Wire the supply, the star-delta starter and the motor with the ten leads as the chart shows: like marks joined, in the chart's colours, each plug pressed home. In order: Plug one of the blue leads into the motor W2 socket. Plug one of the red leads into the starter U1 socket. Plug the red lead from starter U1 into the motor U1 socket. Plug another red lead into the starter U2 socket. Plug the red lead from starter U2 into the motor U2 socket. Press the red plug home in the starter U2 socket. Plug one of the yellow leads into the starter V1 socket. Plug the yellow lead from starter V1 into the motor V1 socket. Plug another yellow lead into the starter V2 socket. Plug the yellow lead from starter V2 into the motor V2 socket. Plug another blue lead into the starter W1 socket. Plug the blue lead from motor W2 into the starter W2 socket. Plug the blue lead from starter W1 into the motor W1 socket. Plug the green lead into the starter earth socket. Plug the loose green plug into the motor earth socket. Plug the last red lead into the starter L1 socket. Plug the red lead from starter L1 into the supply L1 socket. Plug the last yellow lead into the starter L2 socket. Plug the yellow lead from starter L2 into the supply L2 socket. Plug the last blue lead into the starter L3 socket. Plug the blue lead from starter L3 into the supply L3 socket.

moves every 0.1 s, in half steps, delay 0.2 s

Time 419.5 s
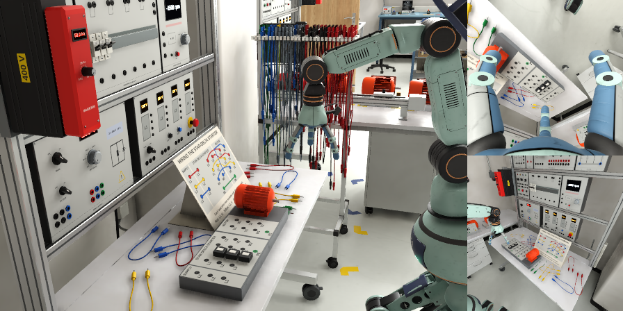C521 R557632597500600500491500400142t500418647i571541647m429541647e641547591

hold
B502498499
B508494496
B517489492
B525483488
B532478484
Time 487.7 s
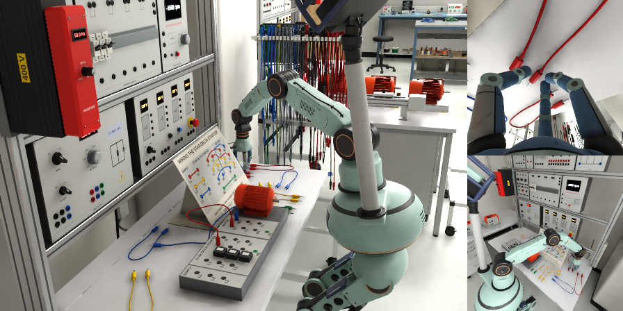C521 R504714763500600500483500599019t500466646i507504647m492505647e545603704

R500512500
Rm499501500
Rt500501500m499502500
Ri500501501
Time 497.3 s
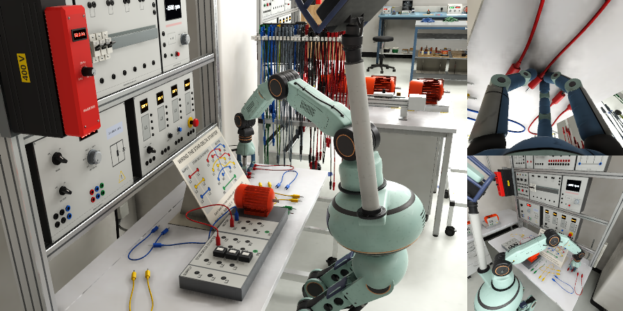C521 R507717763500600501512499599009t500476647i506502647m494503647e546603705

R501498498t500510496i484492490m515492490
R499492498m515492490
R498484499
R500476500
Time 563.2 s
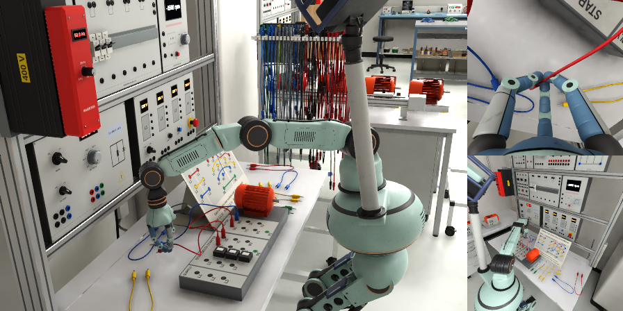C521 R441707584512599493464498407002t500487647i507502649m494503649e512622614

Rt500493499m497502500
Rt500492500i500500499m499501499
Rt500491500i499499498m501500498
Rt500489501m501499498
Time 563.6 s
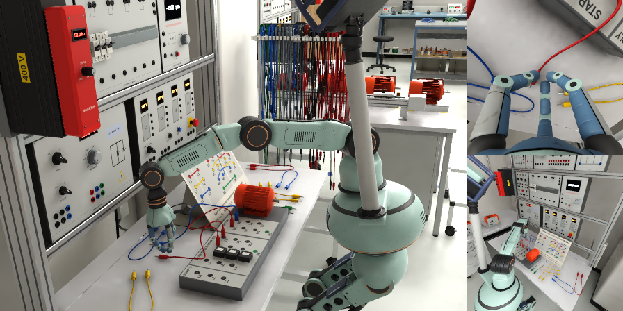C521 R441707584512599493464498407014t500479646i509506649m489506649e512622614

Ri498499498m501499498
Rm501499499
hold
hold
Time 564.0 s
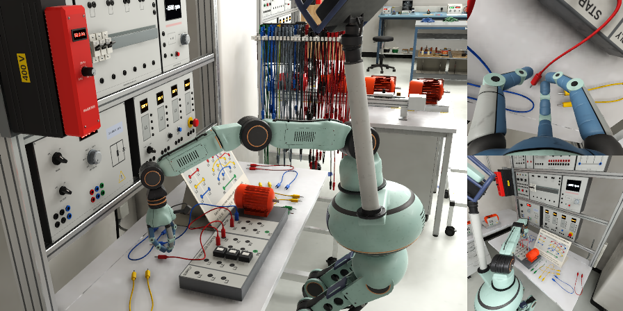C521 R441707584512599493464498407019t500467647i507504647m491505647e512622614

R492504506
R485508510
R488506507
R495504503
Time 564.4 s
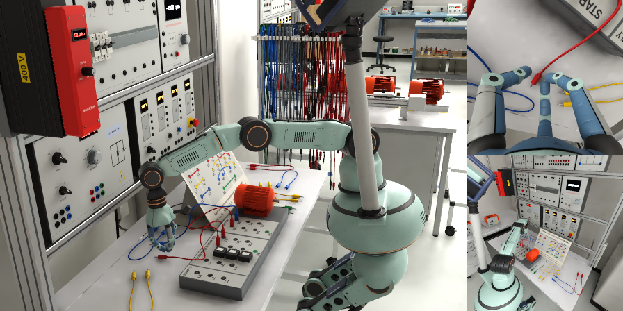C521 R440707585513599494464498407019t500466647i507504647m491505647e512623614

hold
R500500500
hold
hold
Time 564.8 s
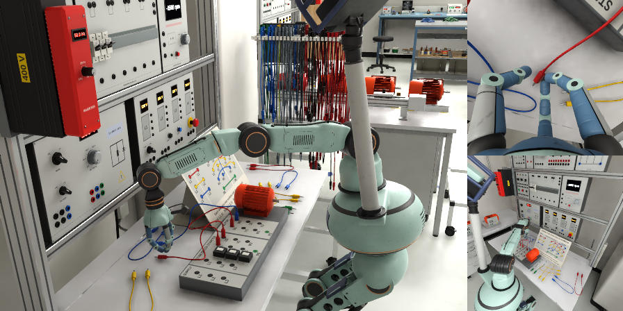C521 R438708586513599493464498407019t500466647i507504647m491505647e511627615

R487496496506486514500
R475494493513476527500
R483494493511482520500
R494498498
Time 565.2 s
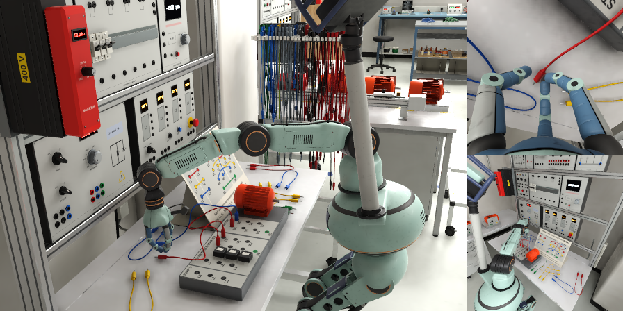C521 R436708585506600497471499404019t500466647i507504647m491505647e512622613

hold
R498500499
hold
hold
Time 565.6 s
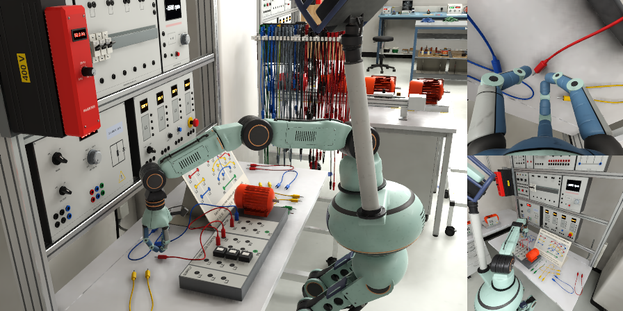C521 R434707585500600500476500403019t500466647i507504647m491505647e513621612

R510520495500504500500
R517542491500510500500
R512544493
R504538499
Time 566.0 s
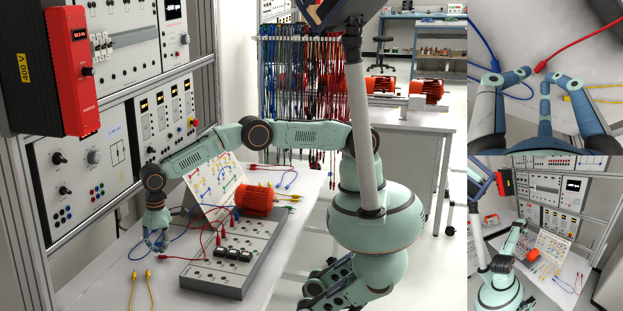C521 R436711584500600500473500404019t500466647i507504647m491505647e513621612

R500530500
R500522500
R500512500
Ri501501501m499501501
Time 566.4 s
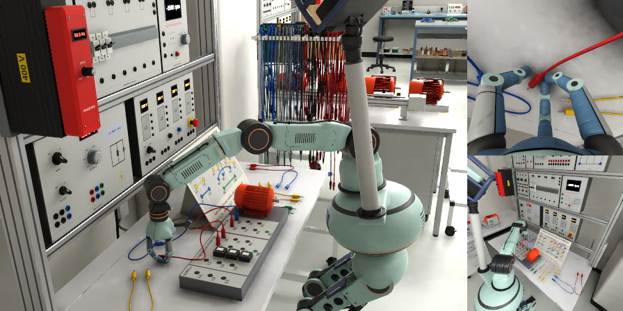C521 R437718583500600500471500404018t500466647i507504646m492505646e513624611

hold
R502512501t500501499m499502501
Ri502502502m498503502
Rt500502499
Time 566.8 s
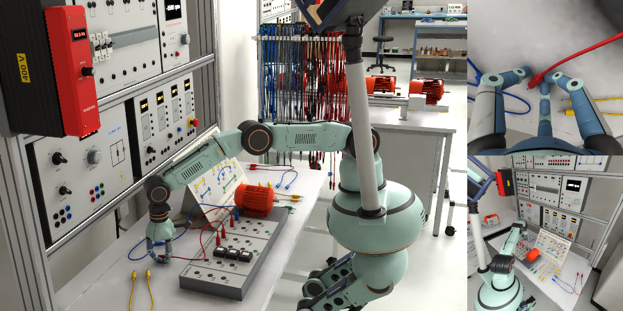C521 R437718583500600501471500404018t500466647i507504646m492504646e513624611

Rt500503501i497498501m504498501
Ri497498500m504498500
Rt500503501m505498500
Rt500505500
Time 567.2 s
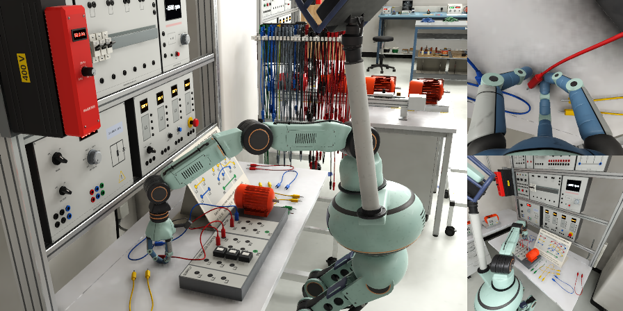C521 R437717583500600500471500404015t500469646i506503647m492504647e513624611

Rt500506500
R503516503t500506500
Rt500505500
R504512501t500502499i495499498m505498498
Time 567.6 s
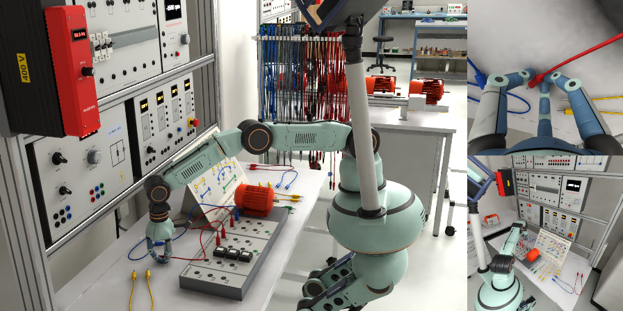C521 R436717583499600500471500404010t500475647i506502647m494503647e513624611

R504508501t500507497i488495493m511494493
R502506501t500512495i482491489m518490488
R502500501t500513494i481490486m520489486
R502494501t500513495i481491487
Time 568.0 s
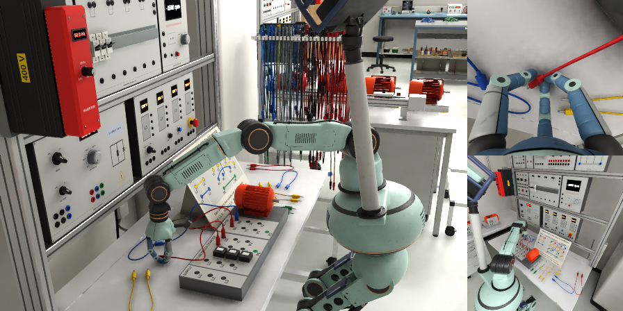C521 R437717583500600500471500404007t500478646i505501647m494502647e513624611

R502484501t500510496i483493489m517492489
R500474500t500508497i486494492m515493492
R500470500
R500470500m515493491
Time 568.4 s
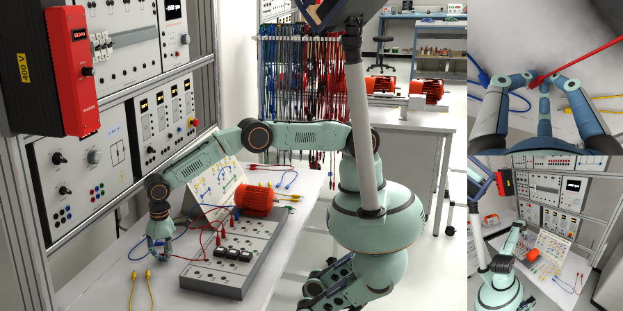C521 R437715583500600500471500404006t500478646i505501646m494502647e513622612

R500470500
R500480500
hold
hold
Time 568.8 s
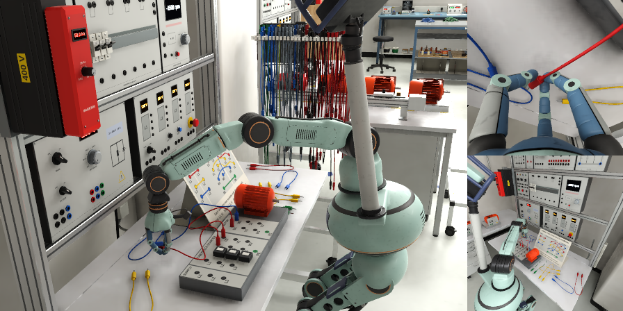C521 R437709583500600500471500404006t500478646i506501647m495502647e514618612

R501476502496508501500t500509496i483493489m516492489
R507450506491520503500t500511496i482492488m518491488
R511434514481540509500t500512495i481491487m519490487
R516426517470558510500t500511496i482492488m518491488
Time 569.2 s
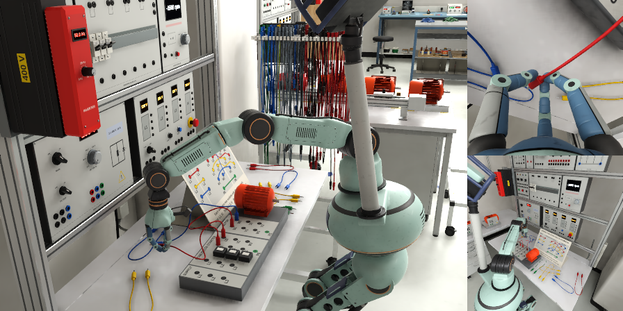C521 R437705584499600498467498406006t500479646i506501647m495502647e514616613

R520424518462566508500t500511495i481491487m519490487
R520428518460566507500t500513494i479490485m521489485
R520432518460568507500t500515493i477489483m523488483
R520434518459566504500t500513494i478490485m521489484
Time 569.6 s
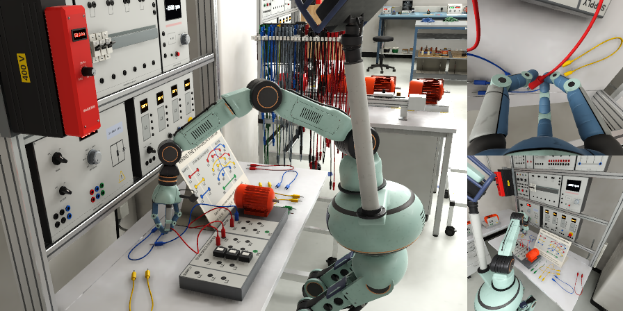C521 R441687587485596475427472437006t500479646i506500647m495502647e524587625

R520434518462566503500t500510496i482492488m518491488
R521434519465568504500
R528434519467570505500t500512495i480491486m520490486
R534432520469570505500t500514494i478490484m522489484
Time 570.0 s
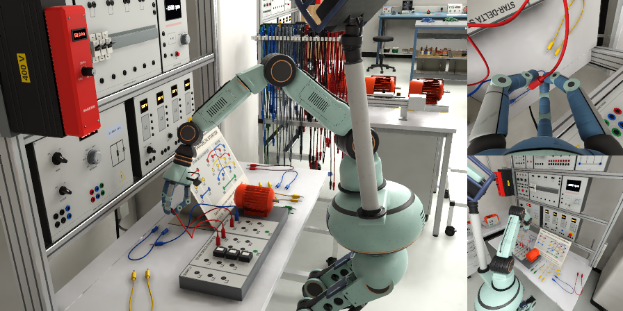C521 R444674590467587462410459484005t500479646i505500647m495502647e533574631

R539432524473570507500t500516492i476489481m524488481
R548434529475572507500i476489482
R559442532472570508500
R569458535472568510500t500509496m524491483
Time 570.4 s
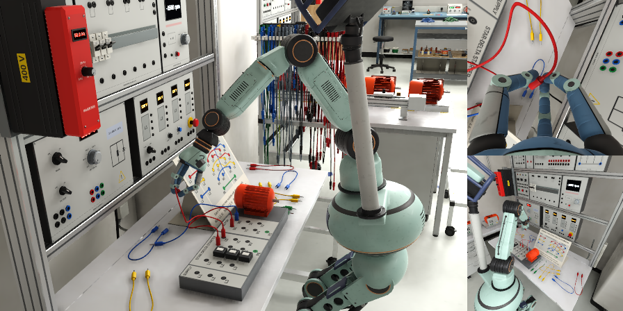C521 R453657596441575470423459548001t500486642i505496645m495498645e555557635

R575482537472566508500
R577502535471562506500t500496504i495503501m505502501
R577520529472560504500t500497504
R578532525474562503500t500498503m505502500
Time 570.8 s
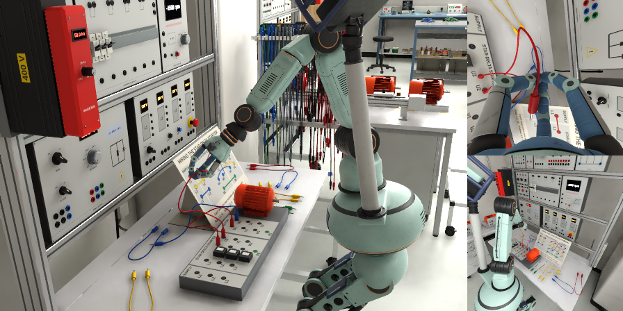C521 R468651605426566488460471587002t500486643i506497646m495498646e571550638

R571540521482560499500t500503501
R541528510492538498500t500505500
R512512502t500505500
Rt500505500
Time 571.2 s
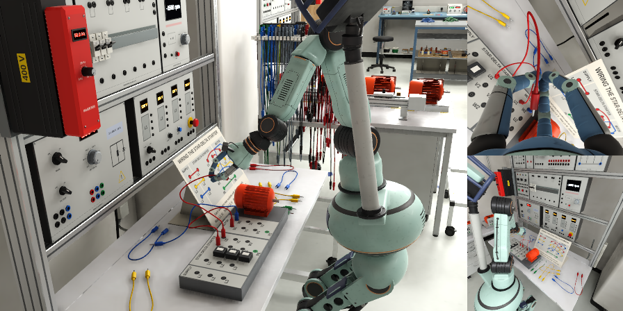C521 R482657610424565507496484599002t500485647i506500649m494501649e574549637

Rt500505500
R500500500500500500500t500506500
Rt500507499
Rt500508499
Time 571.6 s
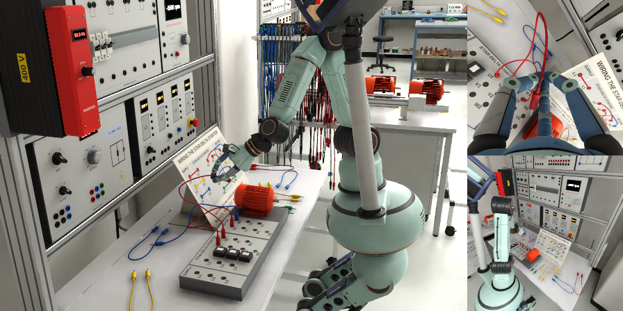C521 R482658611425565509498484599000t500489648i506501649m494502649e573549636

Rt500508498
Rt500509498
Rt500511494i484492491m515491491
Rt500517489i476487483m523486483
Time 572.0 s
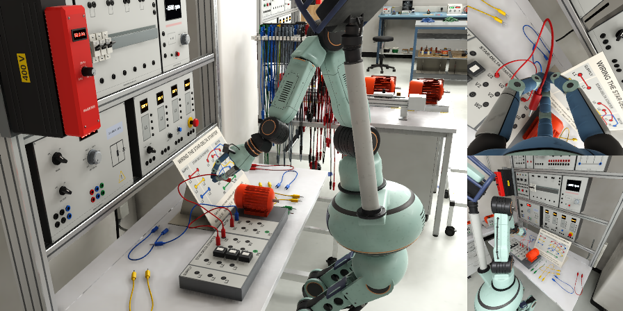C521 R482658611425565509498484599000t500493649i506503650m494504650e573549636

Rt500522486i470483477m529482477
Ri471483477
Rt500521487
hold
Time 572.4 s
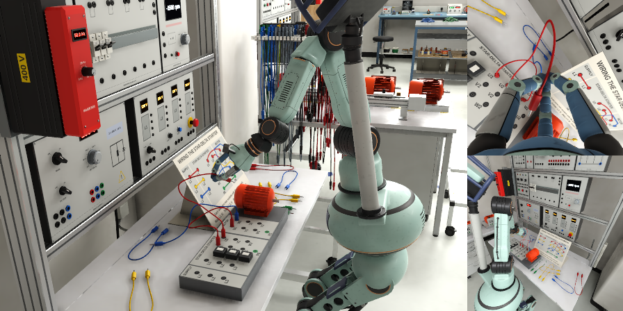C521 R482658611425565509498484599000t500494647i505503649m495504649e573549636

hold
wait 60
R500484500
R498468499502496501500
R492456498512476503500
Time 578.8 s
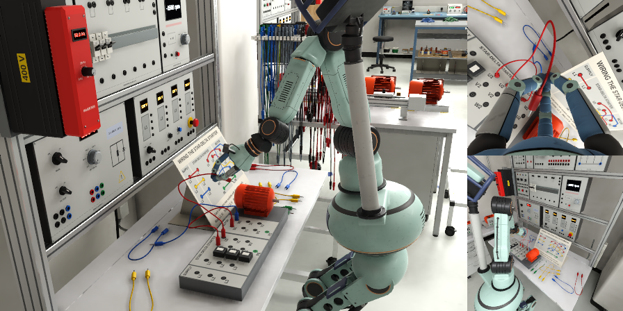C521 R482658611425565509498484599000t500494647i506503649m495504649e574549637

R484448497521456506500
R474446496529446507500
R464448494536444506500
R459452492538444505500
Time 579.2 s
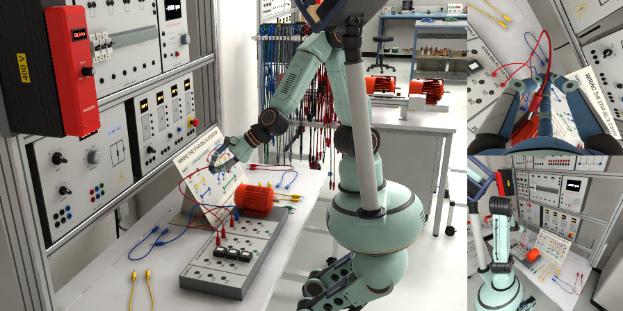C521 R480649610422563501482475595000t500494647i506503649m495504649e580547641

R457454491540446506500
R454460486540446506500
R449470481540446506500
R445486475540444506500
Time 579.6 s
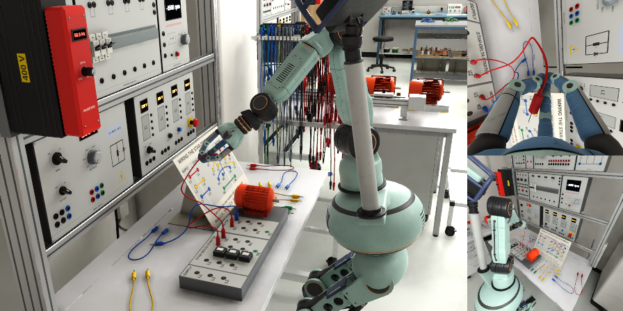C521 R472638608422561486448449569000t500494647i506503649m495504649e584546643

R445496469541442504500
R447504468538442505500
R450510466537440509500
R450514466535438510500
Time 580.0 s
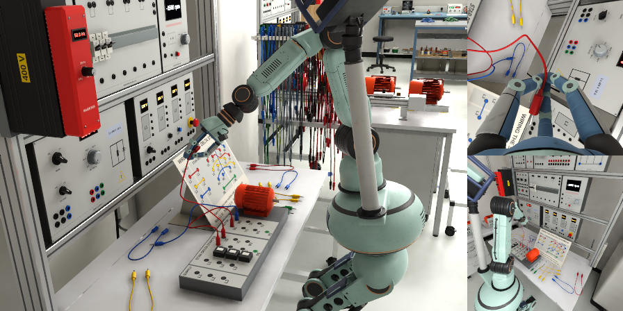C521 R459635601430565471429431517000t500494647i506503649m495504649e572549640

R451516467535438510500
R455518470536438513500
R458520473538438513500
R461524476536442511500
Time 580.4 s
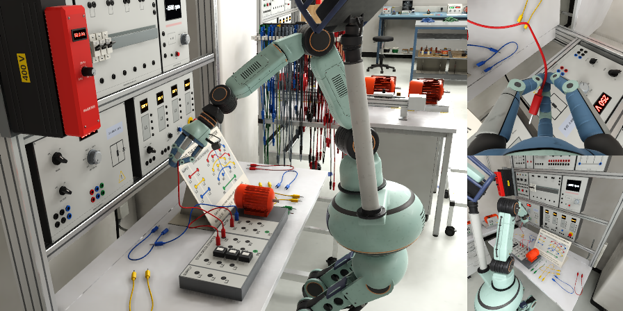C521 R450638594440569460436428472000t500494647i506503649m495504649e562553638

R465530479539442510500
R471536485541444508500
R476540489544444507500
R481542492546446505500
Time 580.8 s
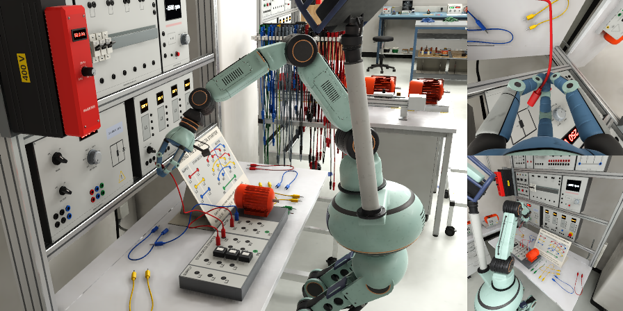C521 R442644589453577456466439429000t500494647i506503649m495504649e548561635

R483540493549450504500
R482540490553452505500
R482538490551456505500
R486530492541468504500
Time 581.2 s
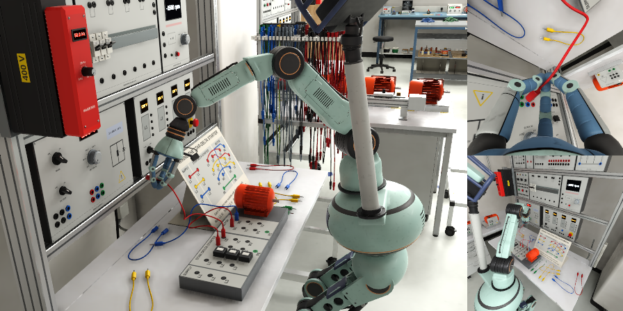C521 R437654587466590472509473404000t500494647i506503649m495504649e536572627

R489524495524484503500
R495538496512492495500
R496560499507498490500
R498578499506500487500
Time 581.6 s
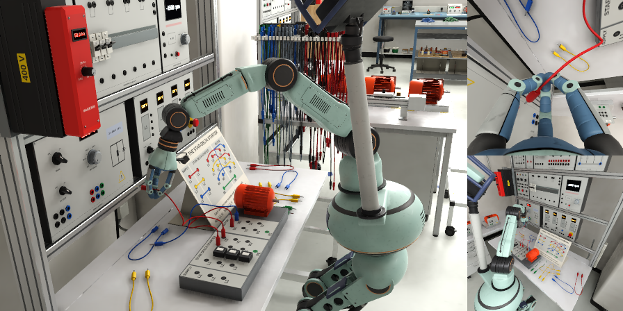C521 R434661586469594488529498404000t500494647i506503649m495504649e531579622

R500586500505500485500
R504590501506502481500
R506594502506502479500
R506594502506500481500
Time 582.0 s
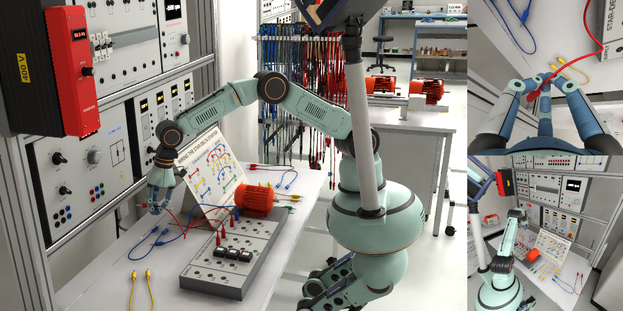C521 R434676586478597492530499405000t500494647i506503649m495504649e525587619

R508590502505500483500
R510582503505500485500
R510572503506500487500
R508558502505500491500
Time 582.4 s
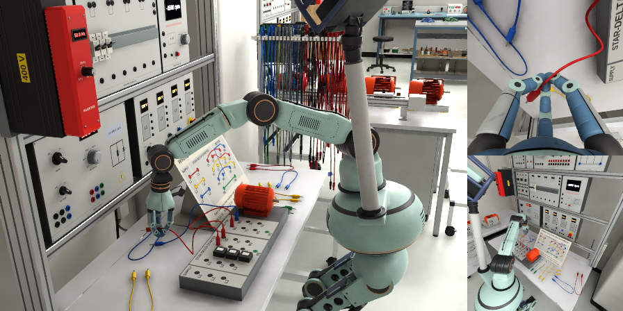C521 R436699587494600498529499404000t500494647i506503649m495504649e516608615

R504540501
R502524501501500498500
R500512500
R500506500
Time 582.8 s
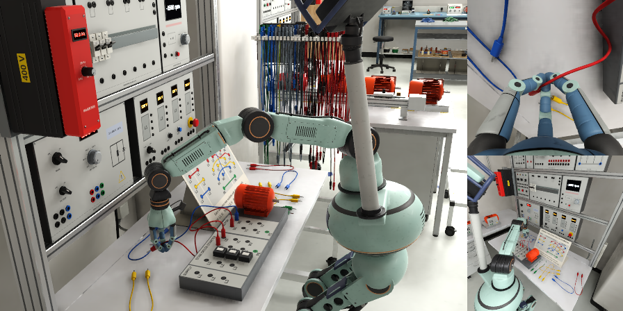C521 R438709587500600500529500404000t500494647i506503649m495504649e514615614

hold
hold
R500506500
R500514500
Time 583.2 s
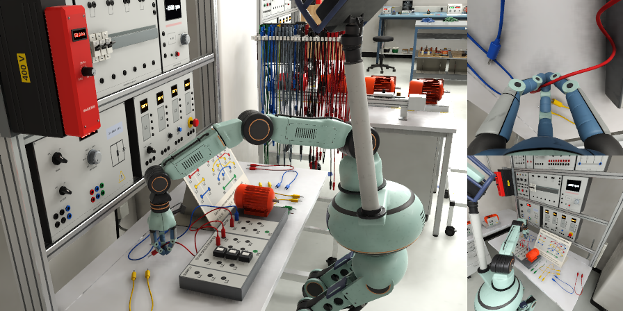C521 R438711587500600500529500404000t500494647i506503649m495504649e513616614

R500516500
R500514500
R500508500
R500504500
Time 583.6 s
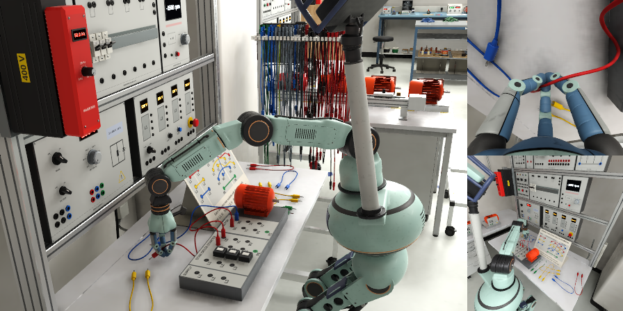C521 R438713587500600500529500404000t500494647i506503649m495504649e513618614

hold
hold
Rt500518489i474485481m525485481
Rt500494499i505503500m495502500
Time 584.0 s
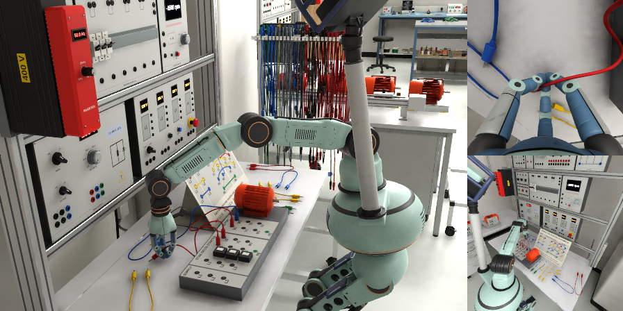C521 R438714587500600500529500404000t500494647i506503649m495504649e513619614

hold
Rt500494499m495502500
Rt500494499i500501499m497502500
Rt500494499i498499498m499500499
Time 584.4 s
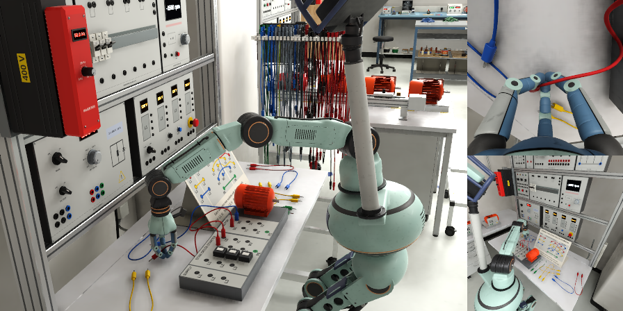C521 R438714587500600500529500404004t500490646i509505649m492505649e513619614

Rt500493499
Rt500491500m501499498
Rt500490500
Rt500489501
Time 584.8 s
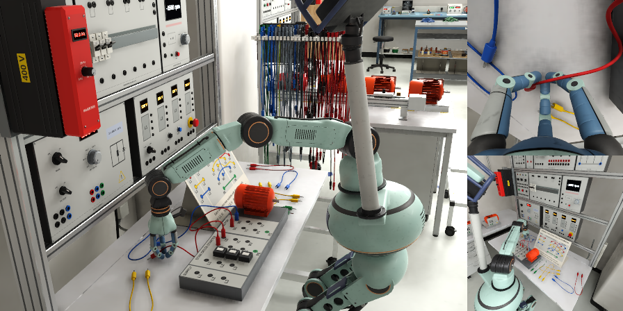C521 R438714587500600500529500404009t500482645i507504647m491505648e513619614

Rt500489501
hold
hold
R500496500
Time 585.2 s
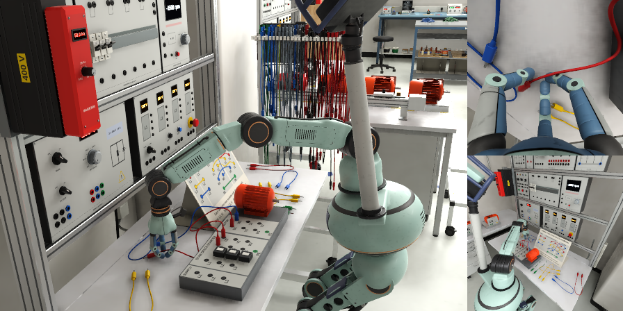C521 R438714587500600500529500404017t500469646i507504647m491505647e513619614

R500480500
R500464500
R500456500
R500458500
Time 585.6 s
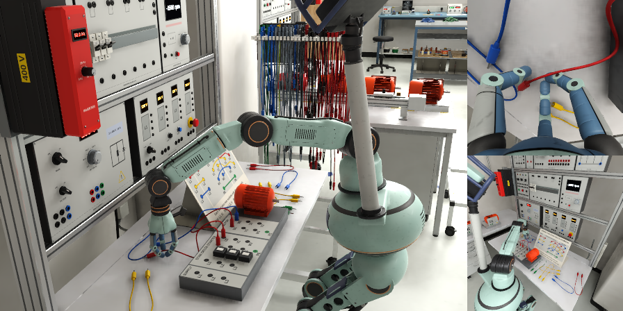C521 R438713587500600500529500404019t500466647i507504647m491505647e513617614

R500474500
R500490500
hold
hold
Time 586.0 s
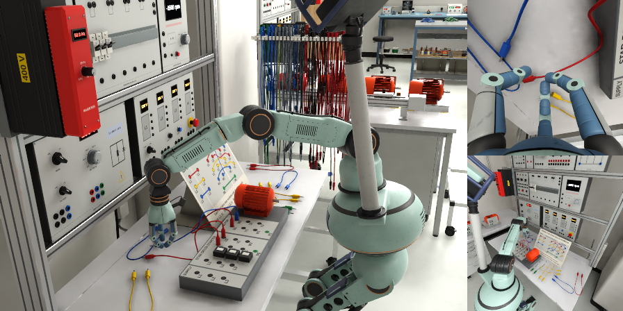C521 R438705587500600500529500404019t500466647i507504647m491505647e514612614

hold
hold
R501500502 B500501500
R502500507 B500503500
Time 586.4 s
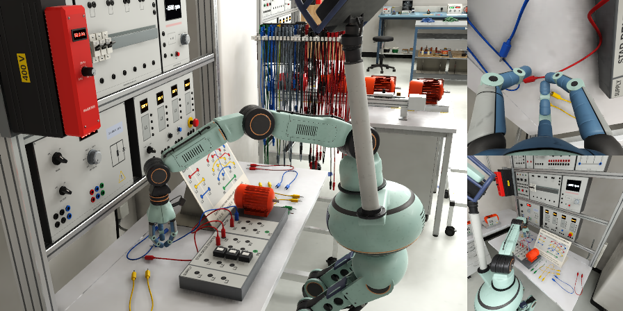C521 R438704587500600500529500404019t500466647i507504647m491505647e514612614

R503500509 B500506500
R505500512 B500508500
R506500516 B501509500
R508500521 B501511500
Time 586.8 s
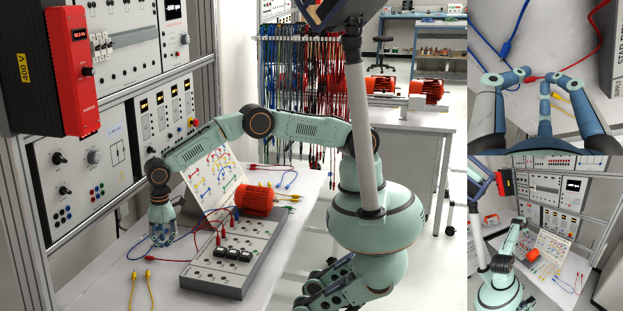C521 R438704587500600500529500404019t500466647i507504647m491505647e514611614

R510500524 B500512500
R512500524 B500513500
R513500527 B501515500
R510500528 B501515500
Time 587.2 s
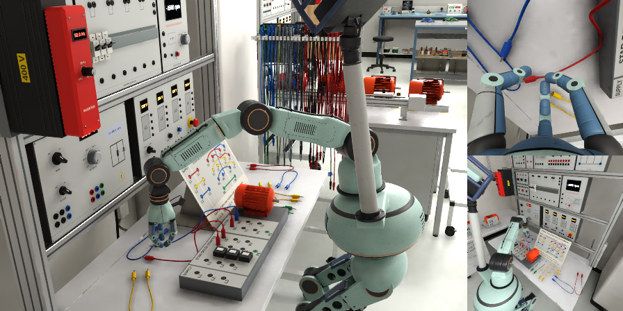C521 R438704587500600500529500404019t500466647i507504647m491505647e513606612

R510502528 B501516500
R512500529 B500516500
R512498529 B500516500
R513500527 B500515500
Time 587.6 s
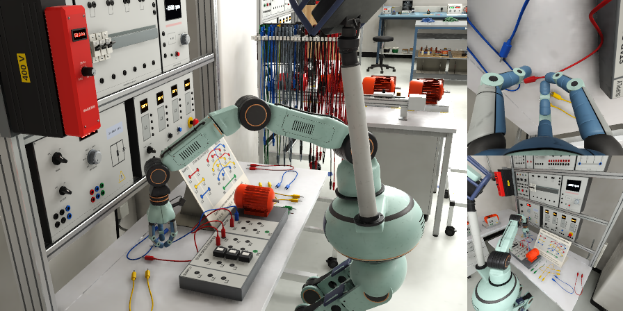C521 R438705587500600500529500404019t500466647i507504647m491505647e511602609

R511498526 B501514500
R510500524 B501513500
R508500521 B501511500
R507500519 B500510500
